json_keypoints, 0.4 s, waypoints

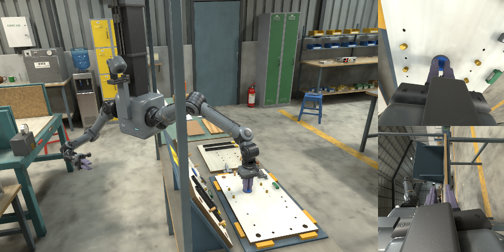R 380 -81 43, 0 100 0, 20 0 -98, 24. L 48 814 44, 0 0 -100, -77 63 0, 15. Base. Camera 1062 1236 821, -73 -57 -37, -60 80 -4
{"right": {"points": [380.3, -201.3, 42.9, 375.6, -81.3, 63.9, 384.3, -81.3, 21.3]}, "left": {"points": [47.7, 814.1, 163.8, 34.2, 824.6, 43.8, 61.1, 802.5, 43.9]}, "base": [0.0, 0.0, 0.000]}

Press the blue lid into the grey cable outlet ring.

{"right": {"points": [380.1, -204.8, 44.7, 375.4, -84.7, 65.5, 384.2, -84.9, 22.8]}, "left": {"points": [47.5, 811.1, 160.2, 33.8, 821.3, 40.1, 60.6, 799.1, 40.2]}, "base": [0.0, -0.1, 0.000]}
